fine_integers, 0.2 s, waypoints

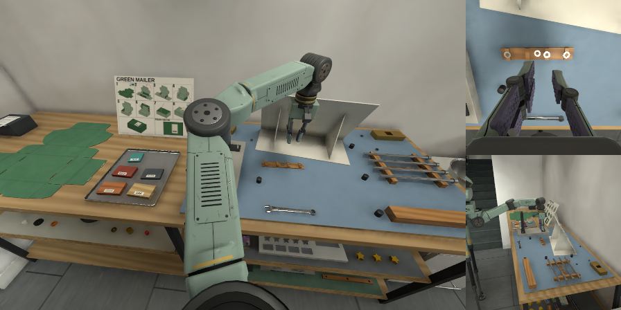R 800 -210 167, 4 0 -100, -7 -100 0, 24. Base. Camera 240 3 557, 75 3 -66, 3 -100 0
79965,-21043,16714,31367,-1069,605,2385,0,0,0

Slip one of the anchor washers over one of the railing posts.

80512,-22026,9785,31373,-981,136,2384,12,-21,0
